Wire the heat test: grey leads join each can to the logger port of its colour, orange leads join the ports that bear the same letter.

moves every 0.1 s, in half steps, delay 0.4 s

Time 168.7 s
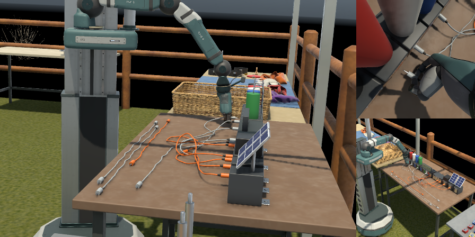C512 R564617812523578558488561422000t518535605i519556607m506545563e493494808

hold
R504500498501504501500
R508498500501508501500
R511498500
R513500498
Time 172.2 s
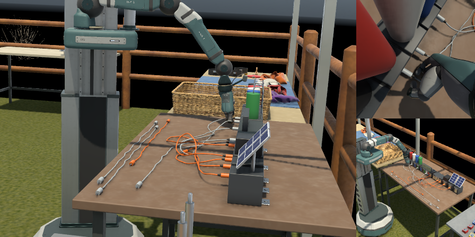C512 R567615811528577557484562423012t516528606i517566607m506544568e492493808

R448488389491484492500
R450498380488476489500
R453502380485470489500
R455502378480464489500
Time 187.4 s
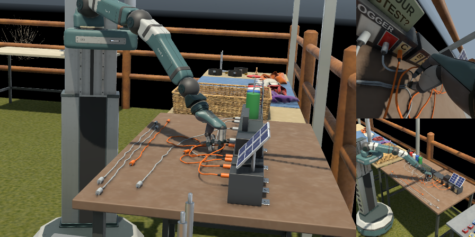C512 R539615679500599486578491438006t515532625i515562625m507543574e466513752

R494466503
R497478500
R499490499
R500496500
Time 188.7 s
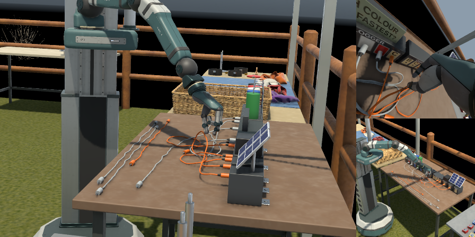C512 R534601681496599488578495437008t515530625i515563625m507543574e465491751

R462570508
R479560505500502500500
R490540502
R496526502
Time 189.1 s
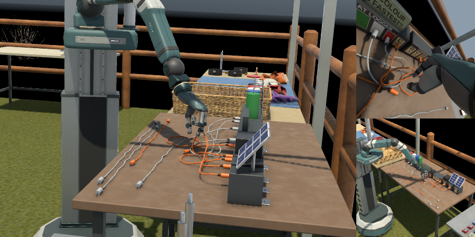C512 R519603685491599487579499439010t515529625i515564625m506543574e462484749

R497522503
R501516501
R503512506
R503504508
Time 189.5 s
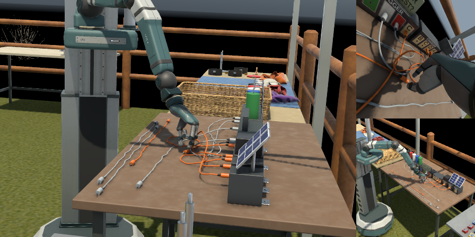C512 R514616686490599487578500438010t515529625i515564625m506543574e461491747

R505500510501500499500
R505500513
R503500514503500500500
R495500514
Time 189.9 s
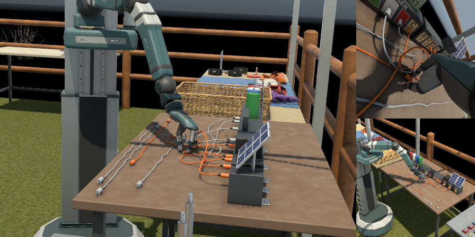C512 R514620687490599487578500438010t515529625i515564625m507543574e462495747

R488500513500500500500
R482500513
R479500513
R479500511499500501500
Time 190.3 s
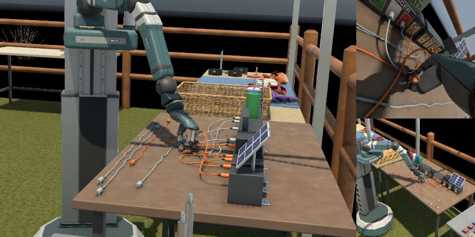C512 R514620689491599488578500438010t515529625i515564625m506543574e463494748

R482500511
R488500508
R492498503
R497490500
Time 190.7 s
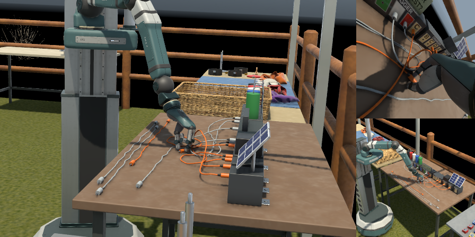C512 R511620692491599488578500438010t515529625i515564625m506543574e462491748

R501482499
R504476498
R504472498
R501474499
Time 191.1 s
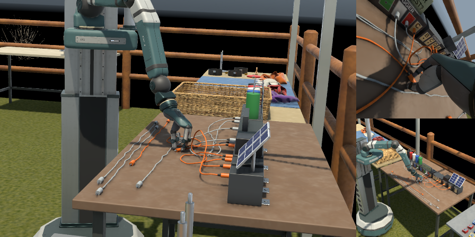C512 R508620694490599488578500438010t515529625i515564625m506543574e462490748

R500482500
R500490500
hold
hold
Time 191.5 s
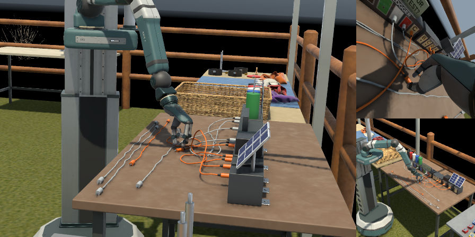C512 R509615693490599488578500438010t515529625i515564625m506543574e461485748

hold
Rt500499500i500502500
Rt500490502i499512502
Rt500476502i499527502
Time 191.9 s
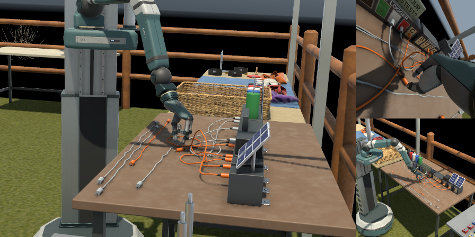C512 R509612693490599488578500438010t515529625i515564625m506543574e461483749

Rt500466499i500532499
Rt500470497i501527496
hold
Rt500492498
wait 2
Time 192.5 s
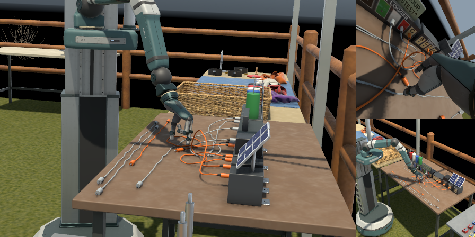C512 R509612693490599488578500438046t515506627i514591628m506543574e461483749

hold
R500500500501502499500t500511501i500484501
R499500499501504499500i500484500
R499502499503504497500t500512500i500486495
R499502499503506497500t500510496i500487483
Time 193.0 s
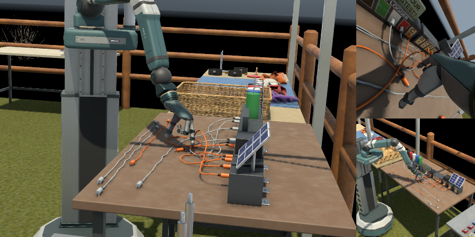C512 R509612693490599488578500438071t515488623i515605624m506543574e461483749

R499500499503506497500t500511489i501489484
R499500499503504497500t501512484i501491490
R499502499501504499500t501510486i501490497
R499502499503504497500t501512492i501489499
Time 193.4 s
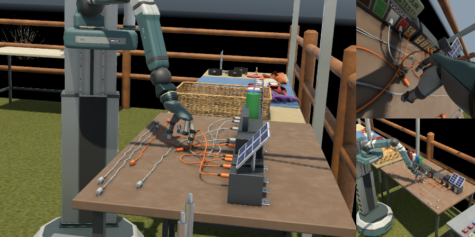C512 R509613693491599490576500436048t515501624i515586621m506543574e461483748

R499502499503506497500t501510497i501495500
R499504499503506497500t501509499i500498500
R499504499503504497500t500503499i501495498m500500499
R499504499501504499500t499498500i500498500m500500501
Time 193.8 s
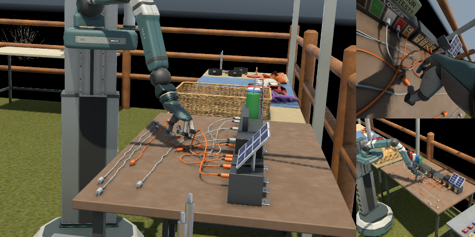C512 R509613693493599492574500433026t517517608i517571608m506543574e461484748

R499504499503504497500t500501500m500500501
R500504500503506497500t501503500
R500506500503506497500t501504500
R499506499503504497500t501507498i502491497m500500498
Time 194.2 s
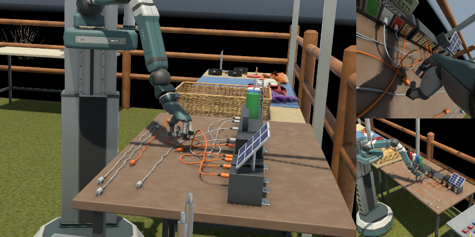C512 R508614693494600494571500430013t517526606i518565607m506543573e461484748

R499506499501504499500t500501500i500499500m499500500
R499506499503504497500
R499506499503506497500m500500501
R499508499503506497500
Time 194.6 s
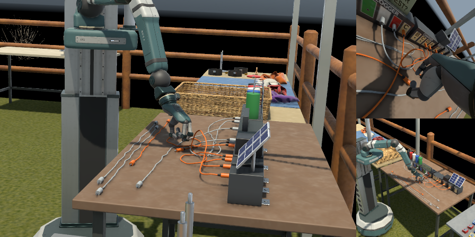C512 R509615693496600496568500427011t518528606i518565608m507543574e461486748

R499508499503504497500i500501500
R499508499501504499500
R499508501503504497500
R499510501503506497500
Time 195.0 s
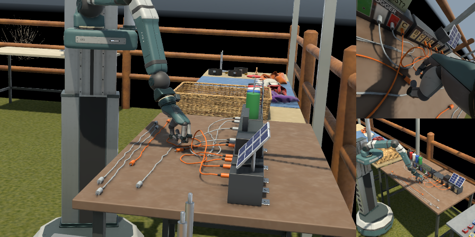C512 R508616693498600498566500425010t518529606i518564608m506543574e460487747

R499510499501506496500
R499508499
R500504500501502499500
hold
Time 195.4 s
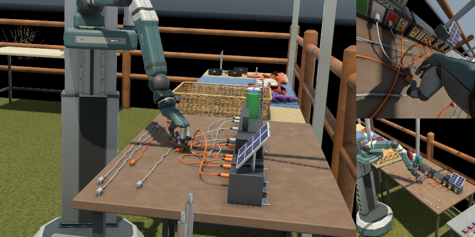C512 R508618693499600500563500422010t517529606i518565608m506543574e460489747

R500500500
hold
R500502500i500501500
R504508501
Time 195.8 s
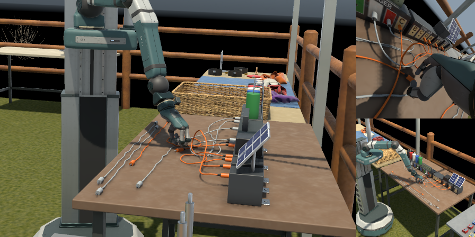C512 R508620693501600501561500421010t517529606i518565608m506543574e460490747

R507514504
R509516505501500499500
R509516505
R504516504
R503514503
R501508501
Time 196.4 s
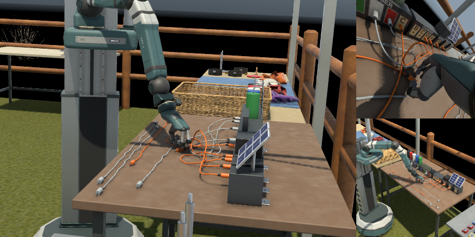C512 R509621693501600501561500421011t517529606i518566608m506543574e461492747

hold
hold
hold
R500502500t500505500i500495500
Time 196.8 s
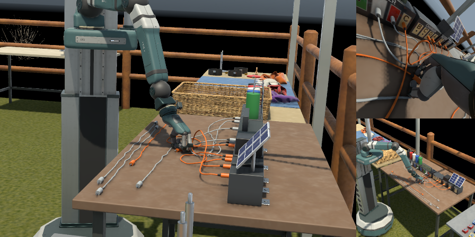C512 R510625694502600502561500421011t517529606i518566608m506543574e461495747

R499504499
hold
Ri500496501
R500504500i500496501
Rt500501500i500496500
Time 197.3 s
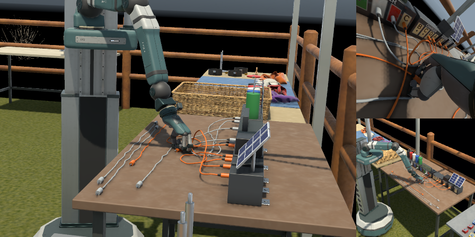C512 R511625694502600501561500421007t517531606i518563607m506543574e462496747

Rt500498500i500499500
Rt501507496i501493496m500500498
R497500503t502517491i503485491m500500497
R499492501500496503500t503522486i504481487m500500497
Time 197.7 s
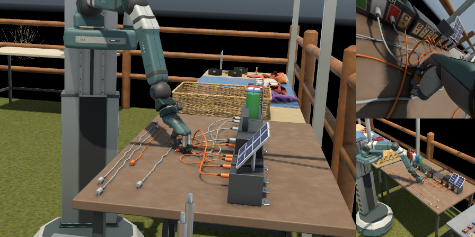C512 R511625693502600501561500421003t517534606i518559608m506543574e461496747

R501478501499488510500t503520488m500500497
R503468500499476518500t503521488i504480488m500500497
R506468500497464527500t503520488i504480487m500500497
R507472504498456531500m500500497
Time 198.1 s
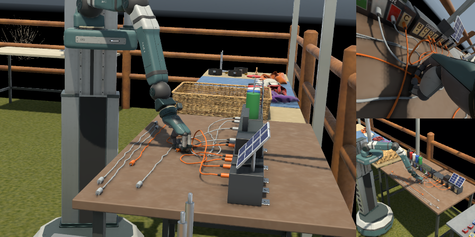C512 R510625694502600502561500421000t518536605i519557606m506543572e461496747

R509474505500454533500m500500497
R507478507501452531500
R507480507501450531500m500500497
R507482507501448528500t504521487i505479486
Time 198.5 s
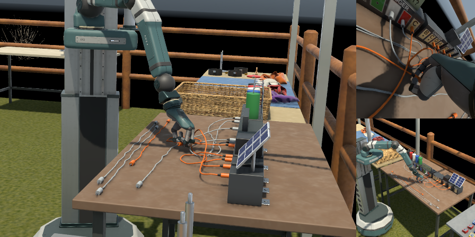C512 R511619694486599498576510435000t517537605i519557607m506543568e462491748

R507482510502448527500
R507482510505448527500t503521486m500501499
R506484511505448524500
R508484512506448522500
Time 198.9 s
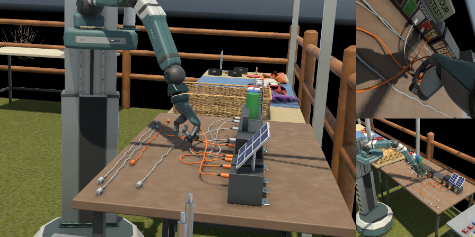C512 R511614695465593489590530467000t517537605i519557607m506543565e464489750

R508484512506446522500
R505484513508446521500
R505484513509446519500
R506482514511446518500
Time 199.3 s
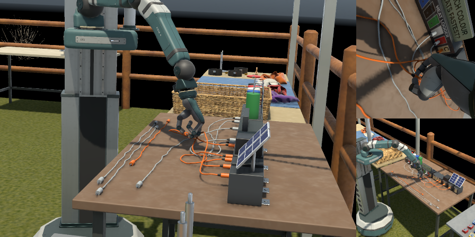C512 R512610697455586475588547504000t517537605i518558607m506544563e466490752

R508482515512446517500
R508482515513448515500
R505484513510458512500
R505486510509470508500
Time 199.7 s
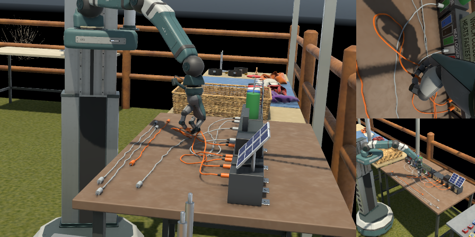C512 R514606699456581461570558540000t517537605i518558607m506544563e468493753

R503492506504484504500
hold
hold
hold
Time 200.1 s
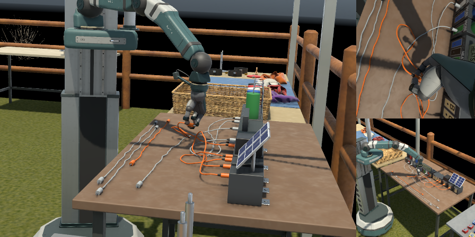C512 R516603702463580453545560566000t517537605i518558607m506544563e470495755

B505500498
B515500494
B526500489
R500502494501500501500 B536499484
B544499480
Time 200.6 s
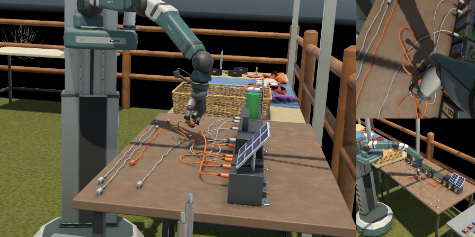C512 R516602702464580452542559569000t517537605i518558607m506544563e470496756

B552499479
R499500499 B558499477
B563498474
B565498472
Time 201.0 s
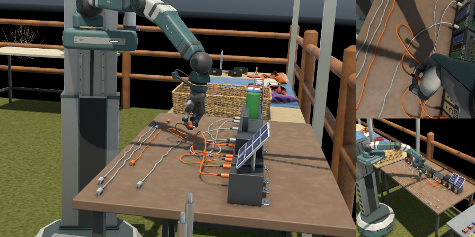C512 R513602689462580454544559568000t517537605i518558607m506544563e469496744

B567498473
B566498474
B563498474
B560499476
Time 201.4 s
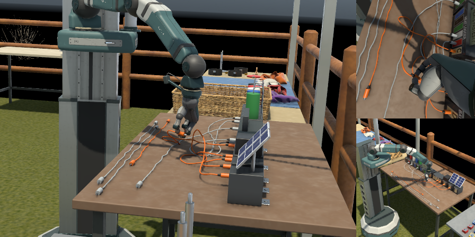C512 R505602657459580457548559564000t517537605i518558607m506544563e466496714

B555499479
B547499480
B538499483
B529499488
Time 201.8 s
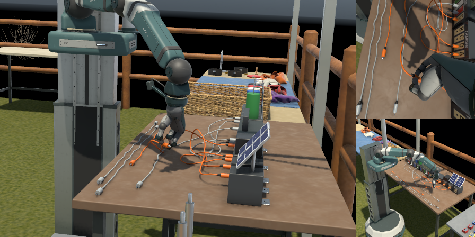C512 R493602620455580461554559560000t517537605i518558607m506544563e458496681

R502498504 B520500493
B509500497
hold
hold
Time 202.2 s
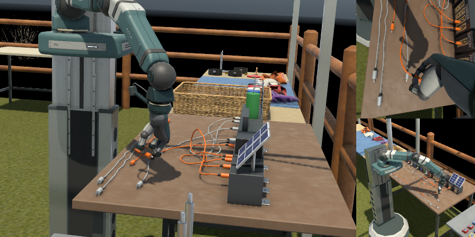C512 R482602594453580464557559557000t517537605i518558607m506544563e452496657

B500500500
hold
R503502506500498500500
R515502522500496500500
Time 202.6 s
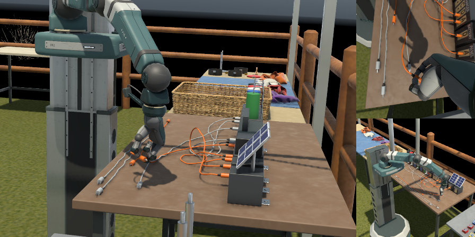C512 R480602588452580464558559556000t517537605i518558607m506544563e450496651

R527506539500492500500
R539510552500488500500
R549512568500486500500
R558514584500482500500
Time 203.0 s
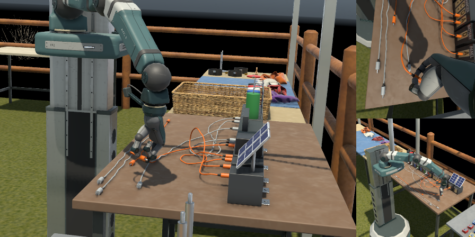C512 R480602588453580464558559556000t517537605i518558607m506544563e450496651

R564514593500478500500
R569516597500476500500
R570518598500476500500
R570518601500476500500
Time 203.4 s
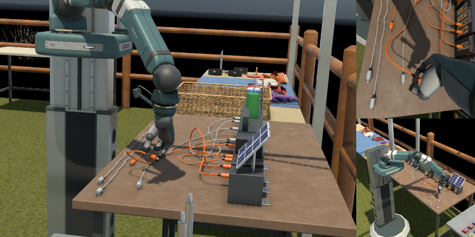C512 R488604599456580460553559561000t517537605i518558607m506544563e456491656

R570518601500476500500
R571518599500476500500
R569518599501476501500
R569518599500476500500
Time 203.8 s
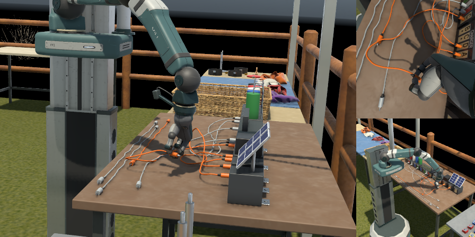C512 R504608620464580453541559569000t517537605i518558607m506544563e466488666

R570518595500476500500
R574518588500478500500
R570518571500482500500
R561516546500486500500
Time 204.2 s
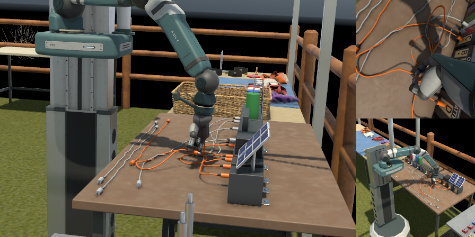C512 R519612643472580447528559576000t517537605i518558607m506544563e476489679

R549512521500492500500
R534508504
R521504498499498499500
R513502495
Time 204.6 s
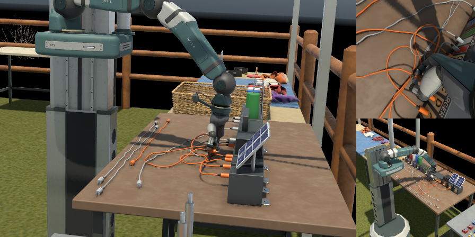C512 R535616662481580443515559579000t517537605i518558607m506544563e483498692

R507500498
hold
R500500500
hold
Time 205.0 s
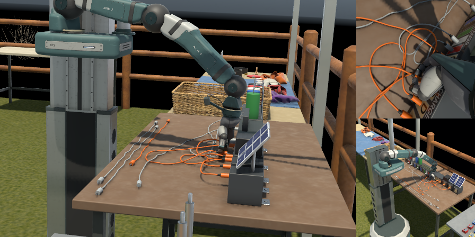C512 R544618664483580443512559580000t517537605i518558607m506544563e484508695

R499500499500500500500
hold
hold
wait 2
R503498497498504496500
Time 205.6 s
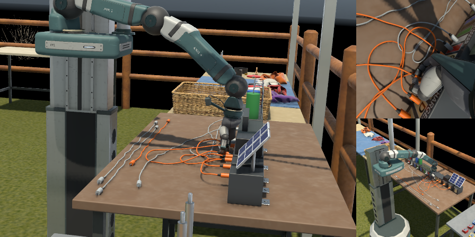C512 R545618664484580443512559580000t517537605i518558607m506544563e484510695

R505496494497506492500
R505496494497508489500
R507496496497508489500
R507498498498504493500
R507498498
R507500498
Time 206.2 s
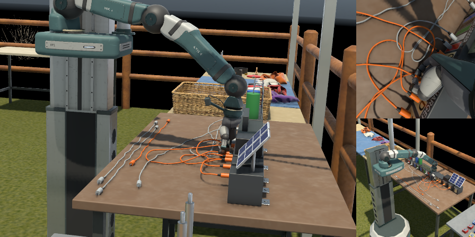C512 R545618663485580442515560579000t517537605i518558607m506544563e484508695

R510500498
R510500498498496496500
R510500498497494492500
R510500498498496493500
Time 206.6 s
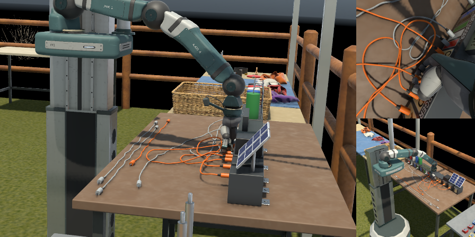C512 R547617663487580441521560577000t517537605i518558607m506544563e484505694

R507498498
hold
R504498498500500500500
hold
